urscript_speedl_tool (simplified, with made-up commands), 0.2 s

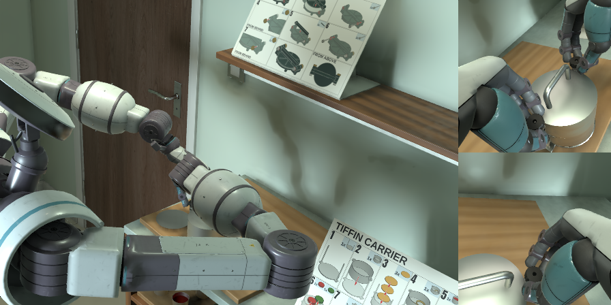R 62 1083 1610, -2 97 25, 100 0 9, 21, tips 23 39 152, 34 81 155, 9 80 154. L -40 1084 1727, 2 96 -26, -100 0 -8, 21, tips 23 -38 153, 34 -80 155, 9 -79 154. Base. Camera 2075, 3 47 88, 100 -7 0

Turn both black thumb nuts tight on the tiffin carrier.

right: speedl(in_tool([-0.003, 0.004, 0.001, 0.43, -0.03, -1.59]), a=5)
right: rq_move(202)
right: set_thumb([-0.002, -0.019, 0.004])
right: set_index([-0.001, 0.015, -0.001])
right: set_middle([0.000, 0.015, -0.001])
left: speedl(in_tool([-0.002, 0.005, -0.003, 0.24, -0.03, -0.96]), a=5)
left: rq_move(201)
left: set_thumb([-0.004, 0.018, 0.000])
left: set_index([-0.003, -0.022, 0.001])
left: set_middle([0.000, -0.019, 0.001])
set_base([0.000, 0.000, 0.00])
